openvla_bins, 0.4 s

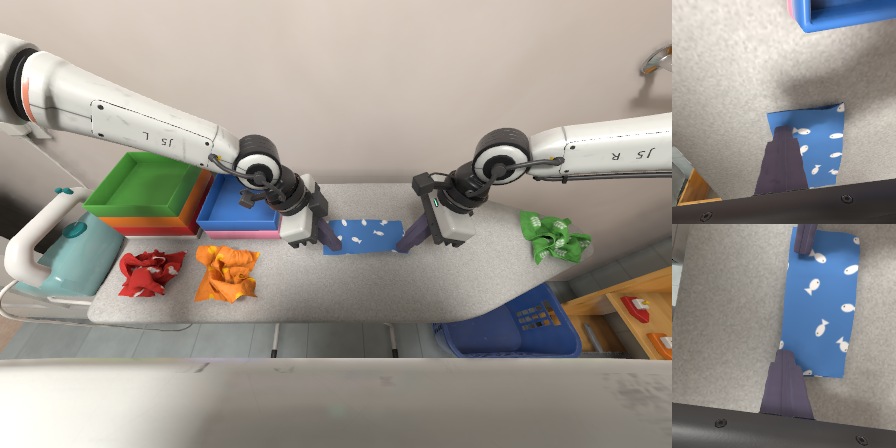R 154 50 511, -28 55 79, -1 -82 57, 0. L -2 47 510, 42 52 74, 0 -82 57, 0. Base. Head 0 55. Camera 1343, 0 -57 -82

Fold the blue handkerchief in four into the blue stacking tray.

128 128 128 128 128 128 0 121 128 129 128 128 128 0 128 128 128 128 128
